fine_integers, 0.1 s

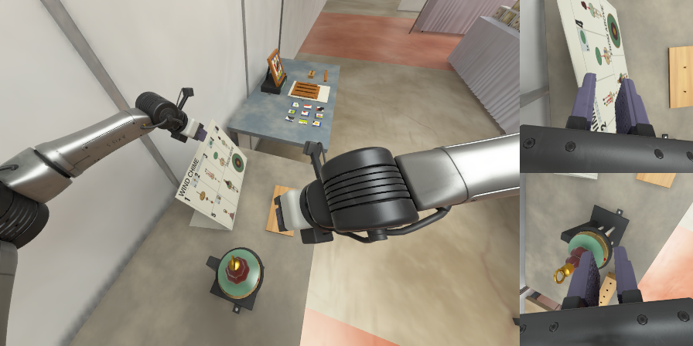R 364 -75 433, 26 28 -92, 11 -96 -25, 20. L 725 160 353, 46 -30 -84, -54 -84 0, 25. Base. Camera 234 -7 749, 60 -6 -79, -9 -100 0
36398,-7501,43258,-28392,-1129,-4059,1965,72540,16038,35284,27493,-8097,8160,2456,0,0,0

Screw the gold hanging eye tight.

done
